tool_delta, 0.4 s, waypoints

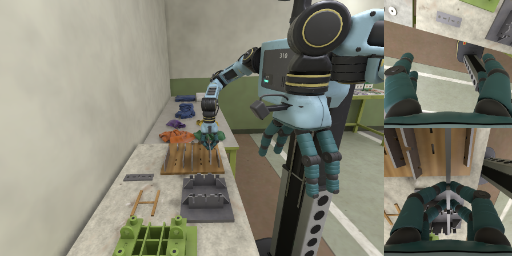R 77 433 894, 1 100 1, 100 -1 -2, 0, tips 19 -7 130, 19 8 130, -19 8 130, -19 -7 130. L 178 191 306, 0 100 0, -23 0 97, 112, tips 19 66 131, 19 -66 131, -19 -66 131, -19 66 131. Base. Camera 583, -1 35 94, 100 3 0

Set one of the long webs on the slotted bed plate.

R327515504499499500501t500524485i500464473m500465473r500534473 L499499500500500500500 B500500500
